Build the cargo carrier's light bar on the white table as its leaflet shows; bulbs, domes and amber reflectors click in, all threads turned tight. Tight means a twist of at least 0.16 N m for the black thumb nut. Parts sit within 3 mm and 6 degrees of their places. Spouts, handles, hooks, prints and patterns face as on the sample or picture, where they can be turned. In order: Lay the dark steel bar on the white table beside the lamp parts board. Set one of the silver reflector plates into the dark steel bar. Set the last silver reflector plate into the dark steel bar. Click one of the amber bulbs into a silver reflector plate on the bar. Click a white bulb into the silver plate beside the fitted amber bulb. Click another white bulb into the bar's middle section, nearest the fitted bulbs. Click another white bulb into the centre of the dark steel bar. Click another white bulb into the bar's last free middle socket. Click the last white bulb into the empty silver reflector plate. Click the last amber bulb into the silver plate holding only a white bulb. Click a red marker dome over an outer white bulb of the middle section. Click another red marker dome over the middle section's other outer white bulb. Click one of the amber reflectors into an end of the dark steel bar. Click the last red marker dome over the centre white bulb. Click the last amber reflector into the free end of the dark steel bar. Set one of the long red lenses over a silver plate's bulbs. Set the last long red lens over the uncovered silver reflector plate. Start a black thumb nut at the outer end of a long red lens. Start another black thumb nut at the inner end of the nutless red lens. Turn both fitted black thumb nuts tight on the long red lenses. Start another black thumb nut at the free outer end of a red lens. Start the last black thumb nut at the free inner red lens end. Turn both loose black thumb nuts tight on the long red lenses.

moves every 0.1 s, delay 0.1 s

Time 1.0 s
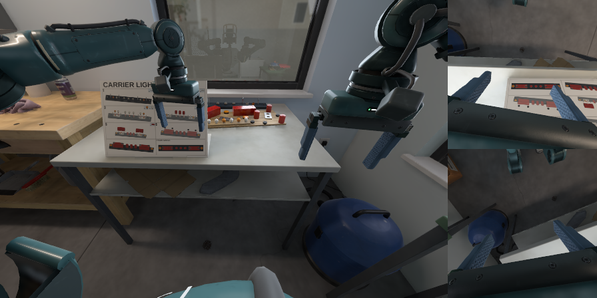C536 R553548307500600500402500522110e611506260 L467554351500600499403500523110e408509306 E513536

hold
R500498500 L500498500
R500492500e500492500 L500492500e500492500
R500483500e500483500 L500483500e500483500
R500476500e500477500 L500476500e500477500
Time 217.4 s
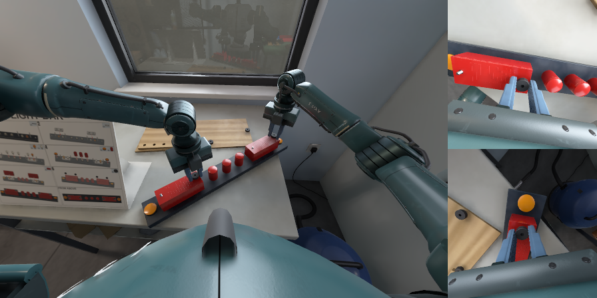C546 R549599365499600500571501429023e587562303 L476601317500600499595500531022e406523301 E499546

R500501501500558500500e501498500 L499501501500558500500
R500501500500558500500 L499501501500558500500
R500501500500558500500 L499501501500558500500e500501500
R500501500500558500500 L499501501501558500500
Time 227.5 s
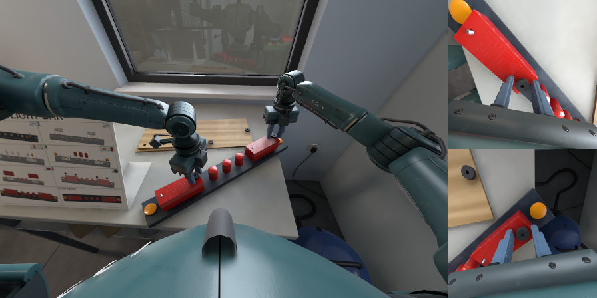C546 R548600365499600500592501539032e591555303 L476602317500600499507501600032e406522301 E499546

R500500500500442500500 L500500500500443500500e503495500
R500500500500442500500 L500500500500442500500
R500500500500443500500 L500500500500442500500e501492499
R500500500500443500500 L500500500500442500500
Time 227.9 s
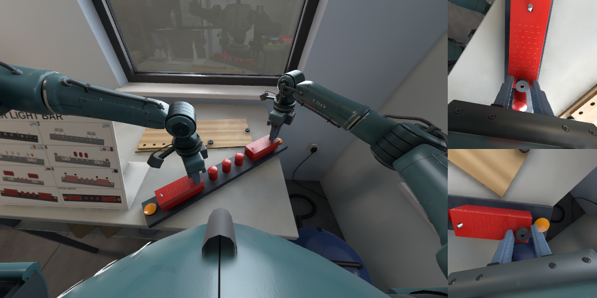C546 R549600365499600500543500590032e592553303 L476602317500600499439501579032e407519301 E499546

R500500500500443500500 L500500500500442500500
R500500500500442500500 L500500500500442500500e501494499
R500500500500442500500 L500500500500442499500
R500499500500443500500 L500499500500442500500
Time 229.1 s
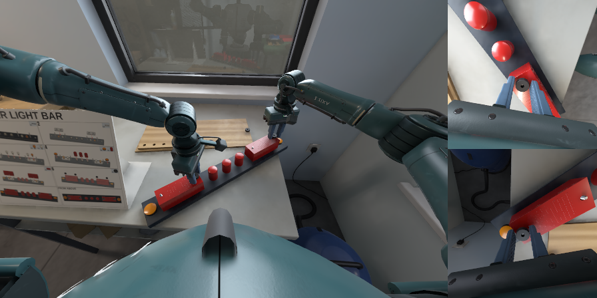C546 R549600365499600500406499465022e592549303 L476602317500600499491499400023e411512300 E499546

R500500500500493500500 L501500500500493500500
hold
R500500500500500500495 L501500500500500500494
hold
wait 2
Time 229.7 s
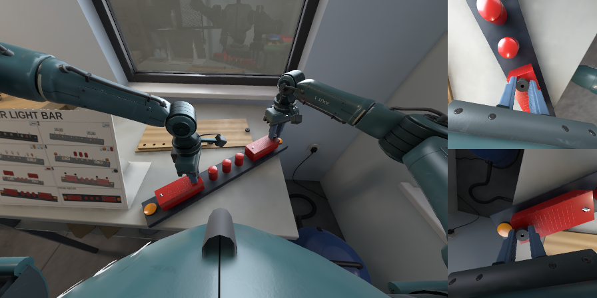C546 R549600365499600500409499459022e593549303 L476602317500600499497499400022e411512300 E499546

R500500500500523500500 L501500500500524500500
R500500500500546500500 L501500500500547500500
R500500500500557500500 L501500500500558500500e496506501
R500500500500557500500 L501500500500558500500
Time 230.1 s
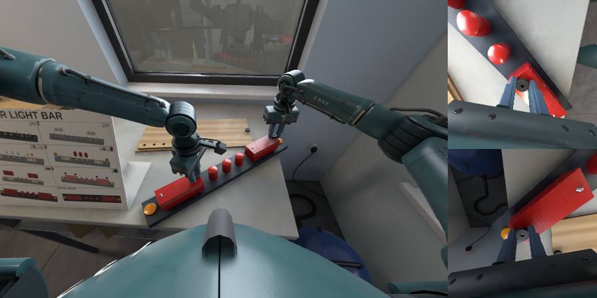C546 R549600365499600500402499520022e592550303 L476602317500600500439500421022e410514301 E499546

R500500500500557500500e498507500 L501500500500559500500
R500500500500557500500 L500500500500559500500
R500500500500558500500 L500500500500558500500e497505500
R500500500500558500500 L500500499500558500500
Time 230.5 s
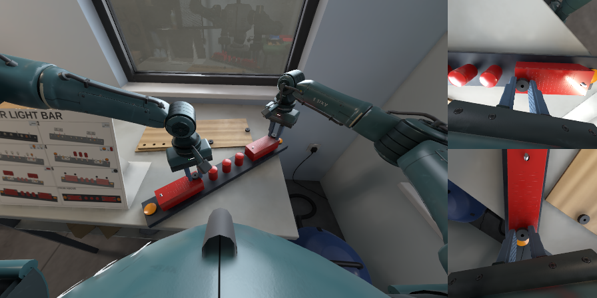C546 R548600365499600500440499580022e592552303 L476602317500600500402500482022e408517301 E499546

R501500500500558500500 L500500499500558500500
R501500500500557500500 L500500499500558500500e499505501
R501500500500557500500 L500500499500558500500
R500500500500558500500 L499500500500558500500
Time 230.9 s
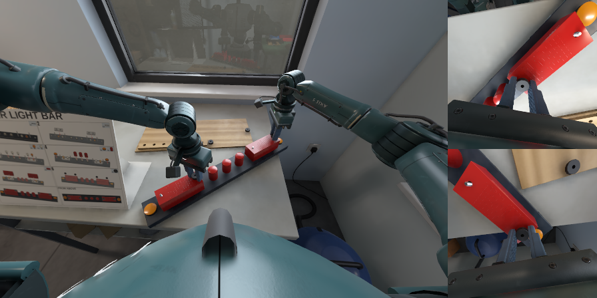C546 R548600365499600500528500596022e591553303 L476602317501600499428501569022e407519301 E499546

R500500500500558500500 L499500500500558500500e498504500
R500500500500557500500 L499500500500558500500
R500500500500557500500 L499500500500558500500
R500500500500557500500 L499500500500558500500e499503500
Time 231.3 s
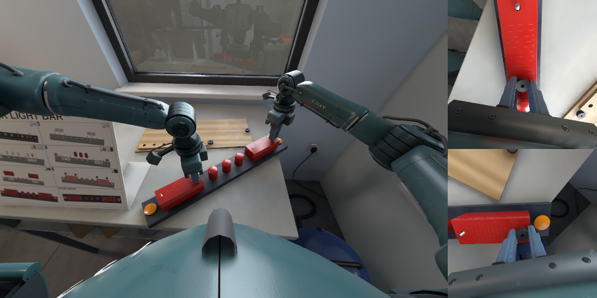C546 R548600365499600500584501554022e591555303 L476602316500600499492501600022e406522301 E499546

R500500500500558500500 L499500500500558500500
R500500500500558500500 L499500500500557500500
R500500500500557500500 L499500500500557500500e499503500
R500500500500557500500 L499500501500558500500
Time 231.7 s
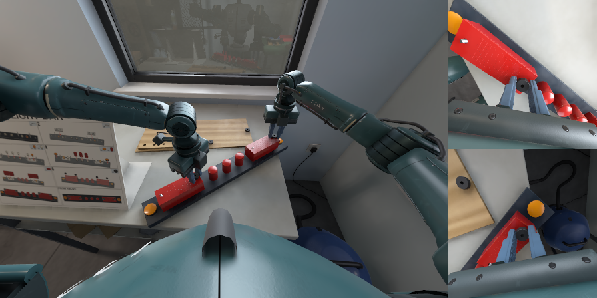C546 R549600365499600500597501474022e590557303 L476602316500600499568501573022e406523301 E499546

R500500500500557500500 L499500501500558501500
R500500500500557500500 L499500501500558500500e499502500
R500500500500557500500 L499500501500558500500
R499500500500558500500 L500500501501558500500
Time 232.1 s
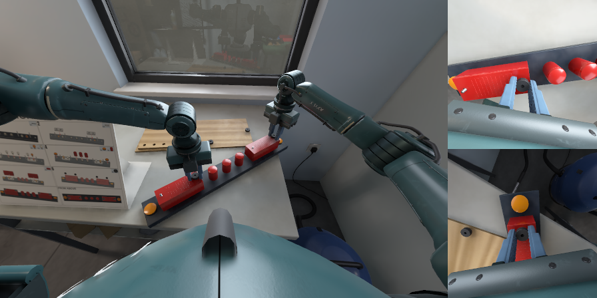C546 R549600365499600500547501412022e589559303 L476602316500600499600500499022e405524301 E499546

R499500500500558500500 L500500501501558500500e500501500
R499500500500558500500 L500500501501558500500
R499500500500557500500 L500500501500558500500
R499500500500554500500 L500500501500555500500e499501500
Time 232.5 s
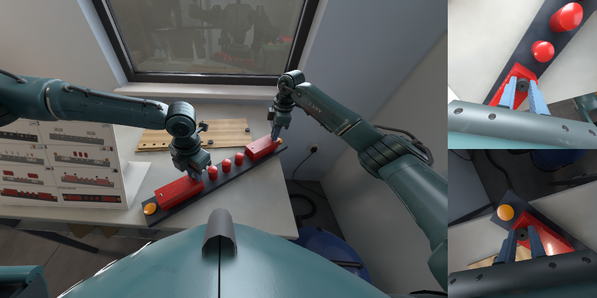C546 R549600365499600500466500406022e588562303 L476602316500600499566499425022e405525301 E499546

R499499500500538500500 L500500501501538500500
R499499500500519500510 L500499500500519500510
R499499500500507500500 L501499500500507500500
R500500500 L500500500
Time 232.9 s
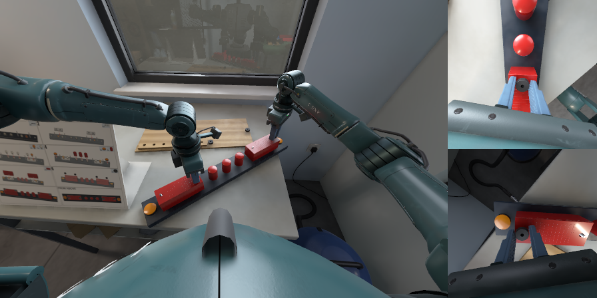C546 R548600365499600500435499424032e587563302 L476602316500600499535499406032e405525301 E499546

hold
hold
hold
R501500500500477500500 L500500500500477500500
R500500500500454500500 L500500500500453500500
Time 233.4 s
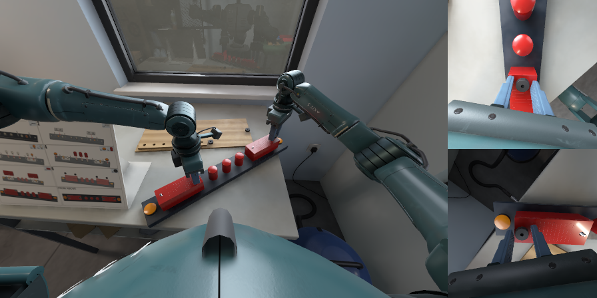C546 R549600365499600500443499418032e587563302 L476602317500600499545499411032e405525301 E499546

R500500500500443500500 L500500500500443500500e501496500
R500500500500442500500e502496500 L500500500500443500500
R500500500500442500500 L501500500501442500500
R500500500500443500500 L501500500500441500500
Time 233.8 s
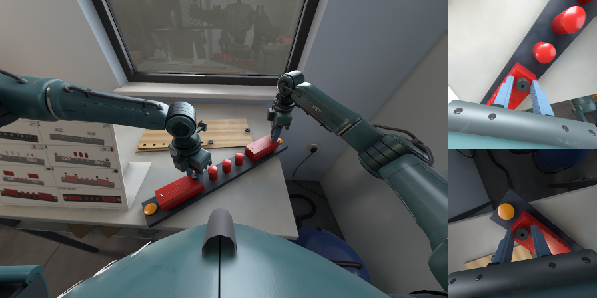C546 R549600365499600500512500401032e588561303 L476602317500600499593500462032e406524301 E499546

R500499500500443500500 L500500500500442500500e501497500
R500500500500442500500 L500500500500442500500
R500500500500442500500 L500500500500442500500
R500500500500442500500 L500500500500442500500e502497500
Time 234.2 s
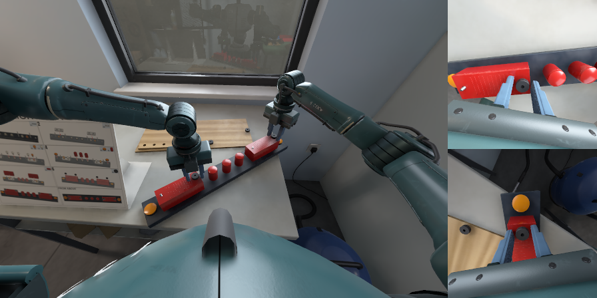C546 R549600365499600500587501450032e590558303 L476603317500600499585501553032e406524301 E499546

R500500500500443500500 L500500500500442500500
R500500500500443500500 L500500500500442500500e501493499
R500500500500443500500 L500500499500442500500
R500500500500443500500 L500499500500442500500
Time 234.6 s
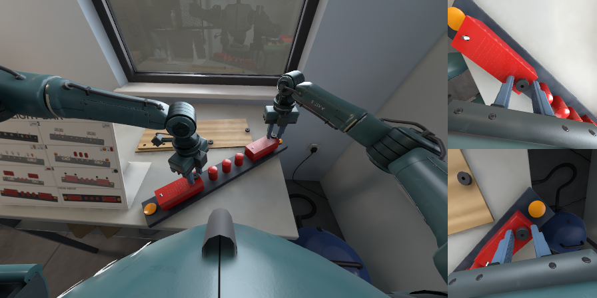C546 R549600365499600500598501520032e591555303 L476602317500600499528501596032e406521301 E499546

R500500500500443500500 L500500500500443500500e502496500
R501500500500442500500 L500500500500442500500
R500499500500442500500 L500500500500442500500e503495500
R500500500500442500500 L500500500500442500500
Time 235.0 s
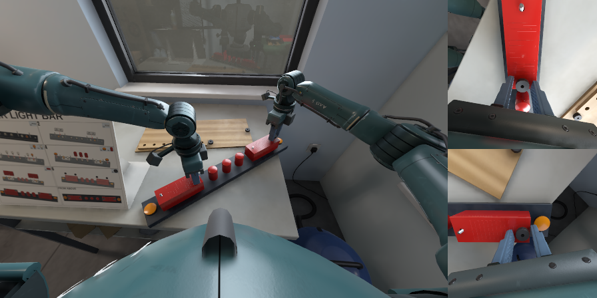C546 R549600365499600500542500591032e592553303 L476602316500600499439501579032e407520301 E499546

R500500500500443500500 L500500500500442500500e501493499
R500500500500443500500 L500500500500442499500
R500500500500443500500 L500500500500442500500
R500500500500442500500 L500500500500442500500e504495500
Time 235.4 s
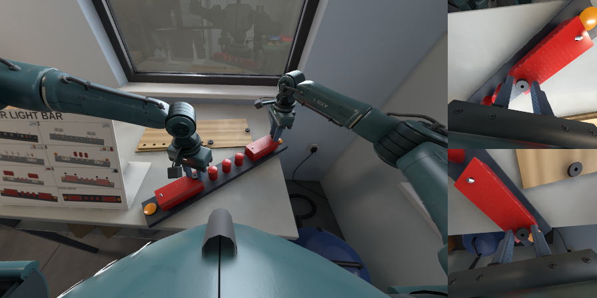C546 R549600365499600501462499593032e592552303 L476602317500600499400500508032e408518301 E499546

R500500500499442500500 L500500500500442500500
R500500500500443500500 L500500500500442500500e503493499
R500500500500443500500 L500500500500442500500
R501500500500443500500 L500500500500442500500
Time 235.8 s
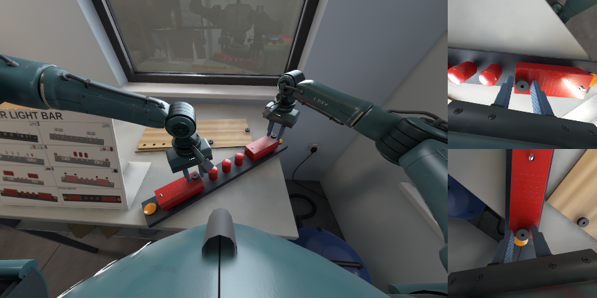C546 R549600365499600500410499544032e592550303 L476602317500600499420500439032e409515301 E499546

R500500500500442500500 L500500500500442500500e504492499
R500500500500445500486 L500500500500445500486
R500500500500462500500 L500499500501462500500
R501500500500481500500 L500500500500481500500
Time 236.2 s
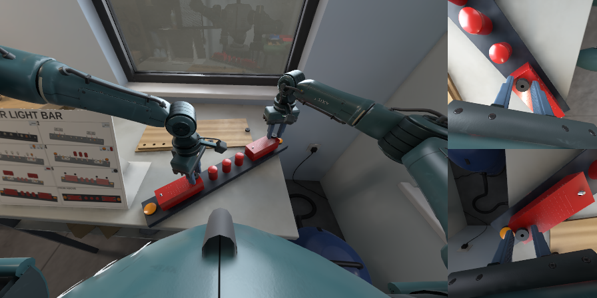C546 R548600365498600500407499464023e592549303 L476602317500600500491500400023e410513300 E499546

R500500500500493499500 L500500500500494500500
L500500500500498500500
R500500500500500500494 L500500500500500500494
hold
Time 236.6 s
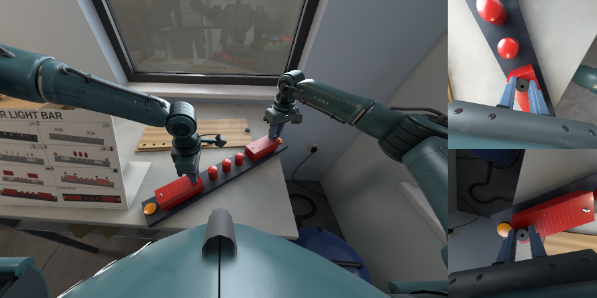C546 R549600365499600500409499458023e592549303 L476602317500600500497500400022e411512300 E499546

hold
hold
R500500500500523500500 L500500500500523500500
R500500500500546500500 L500500500500546500500e498505501
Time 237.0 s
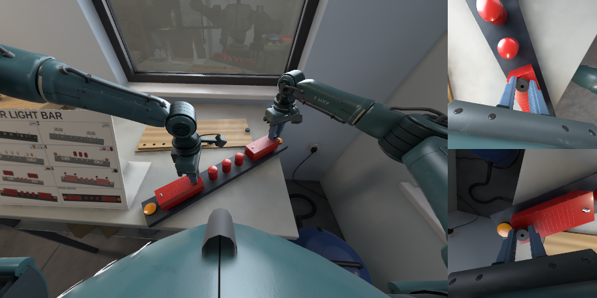C546 R549600365499600500405499469023e592549303 L476602317500600500486500401022e410513300 E499546

R500500500500557500500 L500500500500557500500
R500500500500557500500 L500500500500558500500e496504500
R500500500500557500500 L500500500500558500500
R500500500500558500500 L500500500500558500500
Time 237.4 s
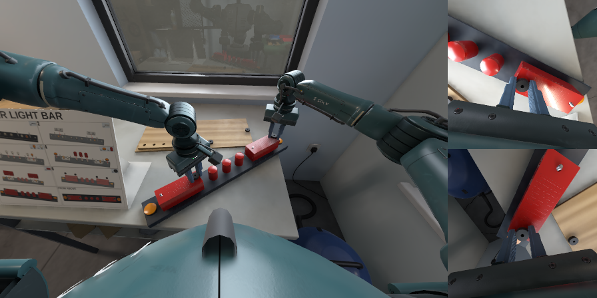C546 R548600365499600500418499557023e592550303 L476602317500600500412500452022e409516301 E499546

R500500500500558500500 L500500500500558500500e498507501
R500500500500558500500 L500500500500558500500
R501500500500558500500e498507499 L500500500500558500500e498504500
R501500500500558500500 L500500500500558500500
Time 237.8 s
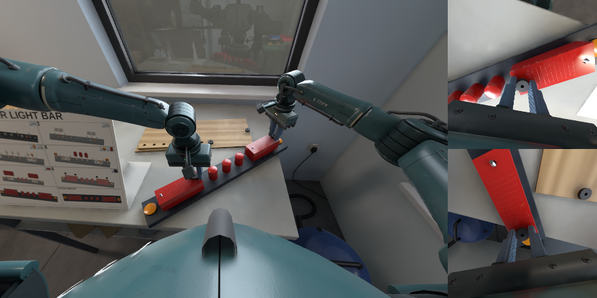C546 R549600365498600500487500599023e592552303 L476603317500600500406500533022e408518301 E499546

R501500500500557500500 L500500500500558500500
R500500500500557500500 L500500500500558500500e499504500
R500500500500557500500 L500500500500558500500
R500500500500558500500 L500500500500558500500
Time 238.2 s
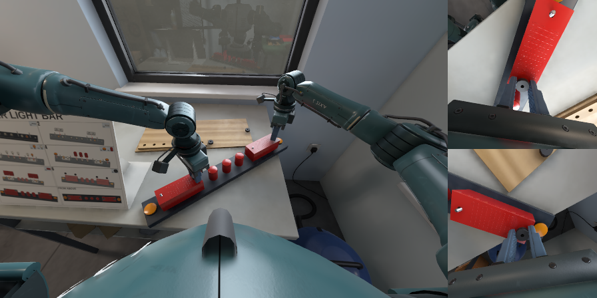C546 R548600365498600500555501583023e591554303 L476602317500600499452501588022e407520301 E499546

R500500500500558500500 L500500500500558500500e500504501
R500500500500558500500 L500500500500558500500
R500500500500557500500 L500500500500557500500
R500500500500558500500 L500500500500558500500e499502500
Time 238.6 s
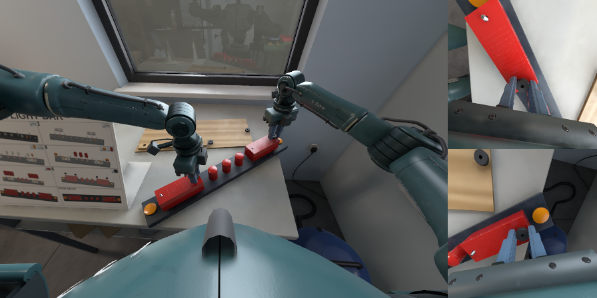C546 R549600365499600500600501505023e591556303 L476603317500600499542501591022e406523301 E499546

R500500500500557500500 L500500500500558500500
R500500500500557500500 L500500500500558500500
R500500500500557500500 L500500500500558500500e499501500
R500500500500558500500 L500500500500558500500
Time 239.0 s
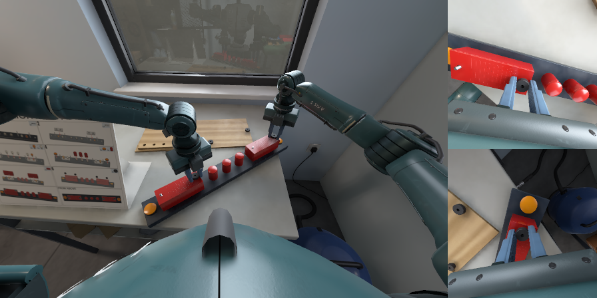C546 R549600365499600500578501438023e590558303 L476602316500600499592501540022e406523301 E499546

R500500500500558500500 L500500500500558500500
R499500500500557500500 L500500500501558500500e499503500
R499500500500558500500 L500500500501558500500
R499500500500558500500 L500500500500558500500
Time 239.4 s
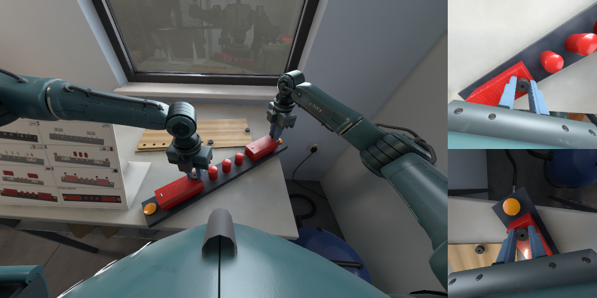C546 R549600365499600500507500400023e588561303 L476602317500600499591500459022e405525301 E499546

R499500500500558500500 L500500500500558500500e499501500
R499500500500554500500 L500500500500555500500
R499500500500538500500 L500500500500539500500
R499500500500520500510 L500500500500520500510
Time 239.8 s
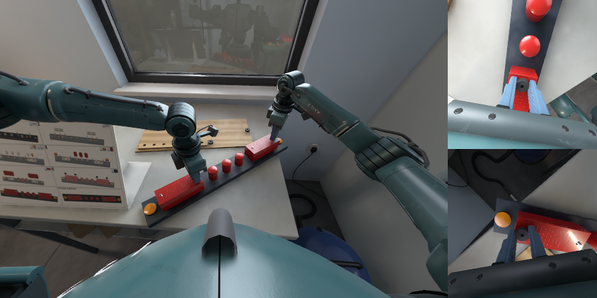C546 R549600365499600500439499421023e587563302 L476603317500600499540499408022e405526301 E499546

L500500500500507500500
hold
hold
hold
hold
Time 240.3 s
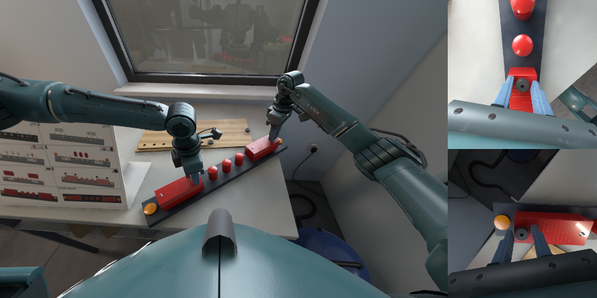C546 R548600365499600500435499424033e587563302 L476603317500600499534499406032e405526301 E499546

R501500500500477500500 L500500500500477500500
R501500500500454500500 L500500500500454500500e502496500
R500499500500444500500 L500500500500443500500
R500499500500443500500 L500499500500442500500
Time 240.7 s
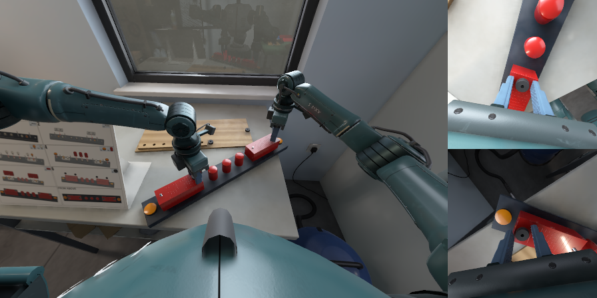C546 R549600365499600500491500400033e588561303 L476602317500600499583500444032e405525301 E499546

R500500500500443500500 L500500500500442500500e501496500
R500500500500443500500 L500500500500442500500
R500500500500442500500 L500500500500442500500
R500500500500442500500 L500500500500442500500e501497500
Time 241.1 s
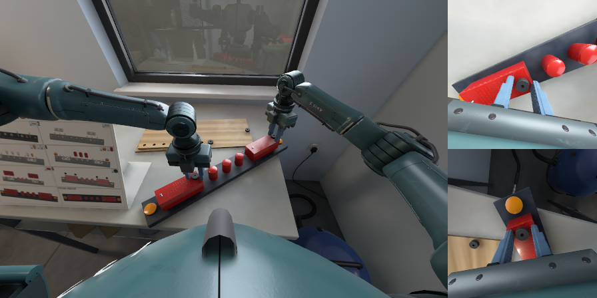C546 R549600365499600500559501419033e590558303 L476602317500600499599500514032e406524301 E499546

R500500500500442500500 L500500500500442500500
R500500500500443500500 L500500500500442500500e503495500
R500500500500443500500 L500500500500442500500
R500500500500442500500 L500500500500442500500
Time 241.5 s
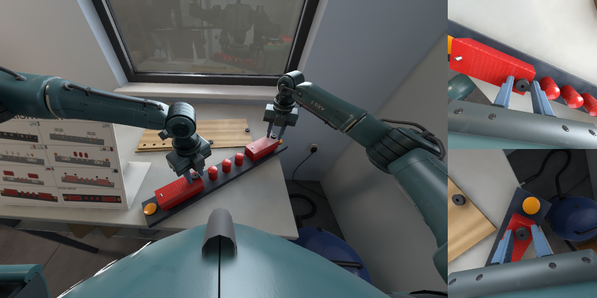C546 R549600365499600500599501489033e591556303 L476603317500600499556501583032e406522301 E499546

R500500500500443500500 L500500500500442500500e502496500
R500500500500443500500 L500500500500442500500
R500500500500443500500 L500500500500442500500
R500500500500442500500 L500500500500442500500e502495500
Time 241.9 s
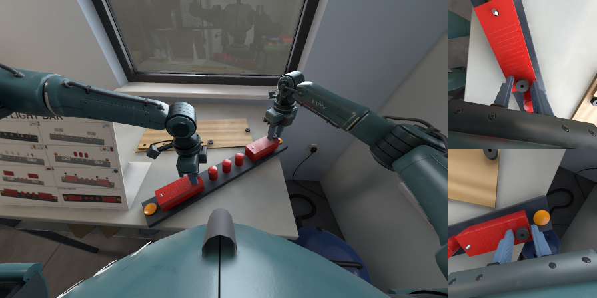C546 R549600365499600501576500565033e591554303 L476603317500600499477501597032e406521301 E499546

R500500500500442500500e500498501 L500500500500442500500
R500500500500443500500 L500500500500442500500
R500500500499443500500 L500500500500442499500e501496499
R500500501500442500500 L500500500500442499500
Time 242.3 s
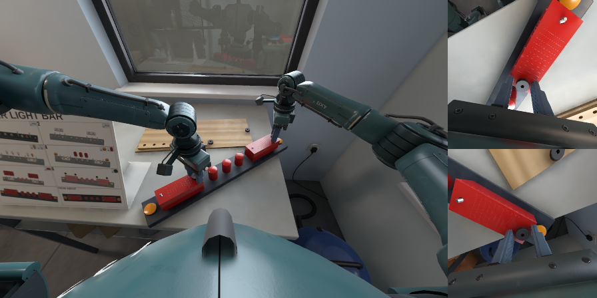C546 R549600365499600500493500600033e592553303 L476603317500600500408501539032e407519301 E499546

R500500500500442500500 L500500500500442500500e504494500
R500500500500442500500 L500500500500442500500
R500500500500443500500 L500500500500442500500
R500500500500443500500 L500500499500442500500e502493499
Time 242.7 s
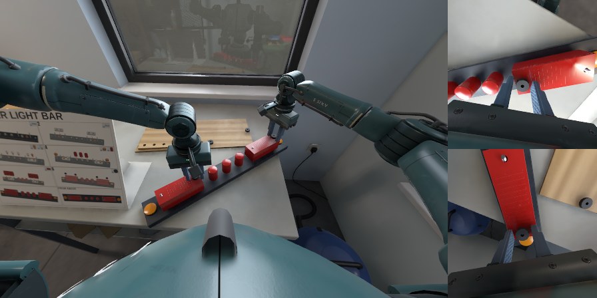C546 R549600365499600500429499570033e592551303 L476603317500600500405500467032e408518301 E499546

R500500500500442500500 L500500500500442500500
R501500500500442500500 L500499500500443500500e504492499
R501500500500443500500 L500500500500442500500
R500500500500446500485 L500500500500445500486
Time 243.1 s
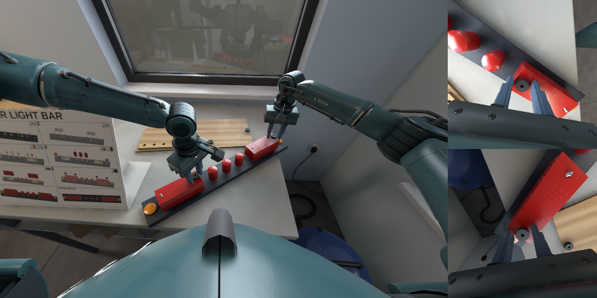C546 R549600365498600500400498495033e592550303 L476602317500600499461499408032e410514301 E499546

R500500500500462499500 L500500500500462500500
R500500500500481499500 L500500500500481500500e501495499
R500500500500493500500 L500500500500493500500
hold
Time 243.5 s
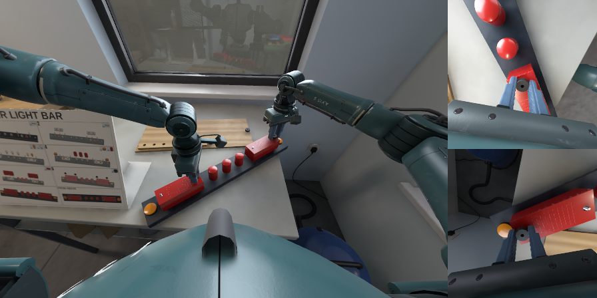C546 R549600365499600500409499459022e592549303 L476602317500600499497499400021e411513301 E499546

R500500500500500500495 L500500500500500500495
hold
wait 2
R500500500500523500500 L500500500500522500500
R500500500500546500500 L500500500500543500500
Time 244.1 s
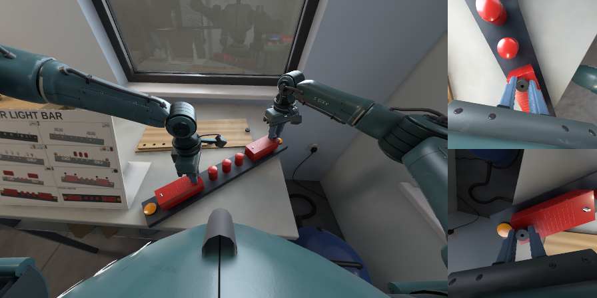C546 R549600365499600500405499469022e592549303 L476602317500600499486499401021e410513301 E499546

R500500500500557500500 L500500500500553500500e497507501
R500500500500557500500 L500500500500554500500
R500500500500558500500 L500500500500554500500e497504500
R500500500500558500500 L500500500500554500500
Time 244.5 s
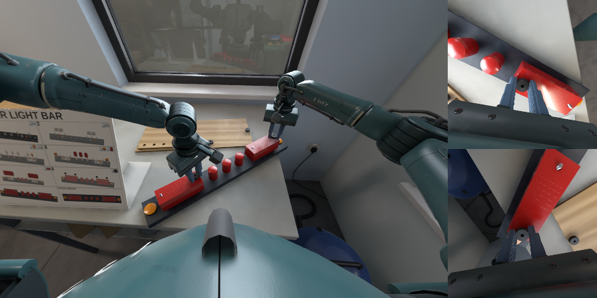C546 R549600365499600500418499558022e592550303 L476602317500600499416499446021e409516301 E499546

R500500500500558500500 L500500500500554500500
R500500500500557500500 L500500500500554500500e497504500
R500500500500557500500 L500500500500554500500
R500500500500557500500 L500500500500554500500
